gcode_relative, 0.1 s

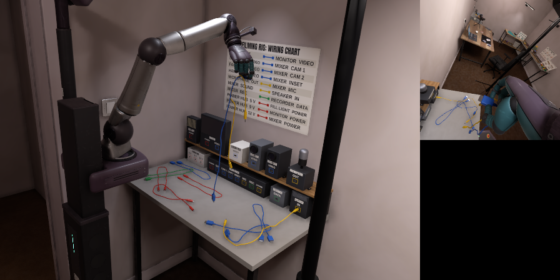R 465 -294 618, 13 -5 -99, -36 -93 0, 7, tips 19 32 107, 18 62 109, 6 45 63, -10 41 57, -20 38 54. Base. Camera -594 -1186 858, 66 67 -34, 72 -69 5

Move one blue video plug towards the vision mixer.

G91 G1 X-7.5 Y4.3 Z-0.2 A0.0 B0.0 C-0.6 S0.0
